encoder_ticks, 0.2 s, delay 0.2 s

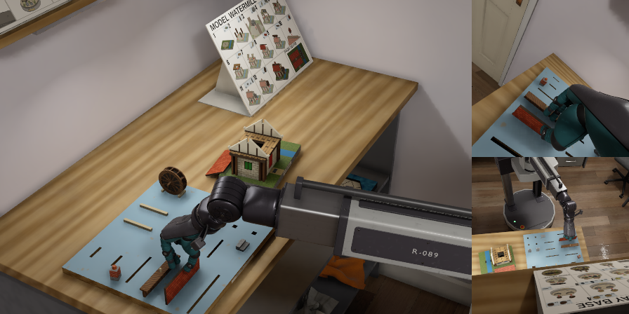R joints 0 94 90 -12 -59 20, 729 -12 930, 0 0 -100, 96 -28 0, 16, tips 15 32 122, 24 64 123, 6 63 122, -8 32 78, -18 32 71. Torso joints 592. Base. Camera 336 1049 1954, 20 -80 -56, -97 -24 -2
2043,3116,90,1914,1379,2271,16,15,32,122,24,64,123,6,63,122,-8,32,78,-18,32,71,592,0,0,2048

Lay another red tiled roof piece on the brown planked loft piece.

2045,3115,90,1917,1381,2268,16,15,32,122,24,63,122,6,63,122,-8,32,78,-18,32,70,592,0,0,2048
